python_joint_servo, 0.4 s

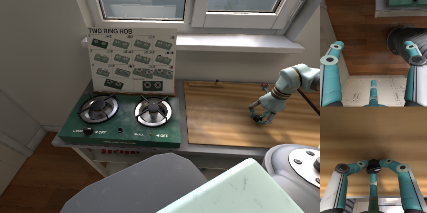R joints 70 102 -92 98 -111 80 -57, 249 -632 27, 0 0 -100, -87 -49 0, 30, tips 0 -23 146, 21 11 146, -19 11 146. L joints 124 64 -103 106 -117 129 -93, 419 368 287, 0 0 -100, 0 -100 0, 142, tips 0 82 147, 71 -41 147, -71 -41 147. Torso joints 309. Base. Head -25 49. Camera 94 -35 561, 59 -28 -75, -43 -90 0
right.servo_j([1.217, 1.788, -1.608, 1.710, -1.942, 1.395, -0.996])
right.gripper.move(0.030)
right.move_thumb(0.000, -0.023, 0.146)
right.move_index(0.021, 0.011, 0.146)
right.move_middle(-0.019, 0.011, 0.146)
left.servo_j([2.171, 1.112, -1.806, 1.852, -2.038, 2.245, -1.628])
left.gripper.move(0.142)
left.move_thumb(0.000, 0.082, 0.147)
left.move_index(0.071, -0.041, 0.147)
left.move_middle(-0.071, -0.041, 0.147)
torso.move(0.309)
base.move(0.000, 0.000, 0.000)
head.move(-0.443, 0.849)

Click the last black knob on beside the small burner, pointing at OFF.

right.servo_j([1.211, 1.819, -1.489, 1.747, -1.979, 1.536, -1.039])
right.gripper.move(0.015)
right.move_thumb(0.000, -0.009, 0.140)
right.move_index(0.003, 0.002, 0.137)
right.move_middle(-0.001, 0.000, 0.136)
left.servo_j([2.172, 1.112, -1.806, 1.853, -2.038, 2.245, -1.628])
